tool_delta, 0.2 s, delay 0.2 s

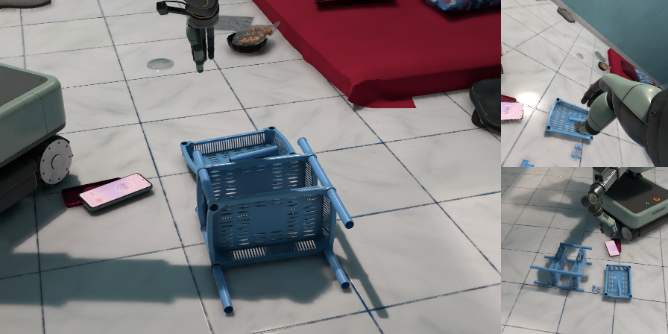R -119 658 1555, 3 100 0, -10 1 99, 42, tips 15 19 124, 21 75 125, 4 76 125, -12 76 122. Camera 989, -1 51 86, 100 1 0

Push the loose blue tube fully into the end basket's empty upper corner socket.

R432574543498498469499t500500500i500500500m500498500r500500500
